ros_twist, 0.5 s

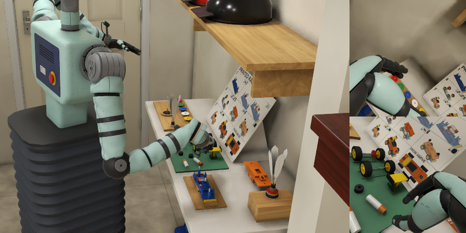R 372 -315 881, 6 32 -94, 99 10 10, 13, tips 12 21 104, 13 58 106, 6 36 62. L 428 297 1106, 35 -90 -26, -84 -42 34, 81, tips 13 10 103, 18 -89 104, 3 -89 105. Base. Camera -619 -1516 1747, 53 74 -42, 82 -57 3

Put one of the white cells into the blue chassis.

right_twist: {linear: {x: 0.018, y: 0.022, z: -0.047}, angular: {x: 0.14, y: 0.18, z: -0.26}}
right_gripper: {position: 0.014}
right_thumb: {thumb_x: 0.000, thumb_y: 0.000, thumb_z: 0.000}
right_index: {index_x: 0.000, index_y: 0.000, index_z: 0.000}
right_middle: {middle_x: 0.000, middle_y: 0.000, middle_z: 0.000}
left_twist: {linear: {x: 0.001, y: 0.001, z: 0.000}, angular: {x: 0.00, y: 0.00, z: 0.00}}
left_gripper: {position: 0.081}
left_thumb: {thumb_x: 0.000, thumb_y: 0.000, thumb_z: 0.000}
left_index: {index_x: 0.000, index_y: 0.000, index_z: 0.000}
left_middle: {middle_x: 0.000, middle_y: 0.000, middle_z: 0.000}
cmd_vel: {linear: {x: 0.000, y: 0.000}, angular: {z: 0.000}}
